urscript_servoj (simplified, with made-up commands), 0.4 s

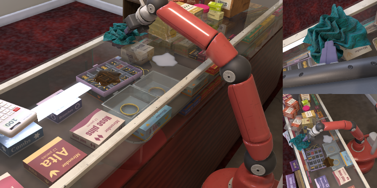R joints -13 20 -14 52 -6 65 16, 689 2 956, 69 -16 -71, -24 -97 -1, 0. Torso joints 187. Camera -65 990 1510, 46 -68 -57, -81 -59 4
servoj([-0.2271, 0.3443, -0.2502, 0.9031, -0.1041, 1.1396, 0.2770])
rq_move(255)
set_torso([0.187])

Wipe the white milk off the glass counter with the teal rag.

servoj([-0.2307, 0.3251, -0.2497, 0.9633, -0.1042, 1.0951, 0.2873])
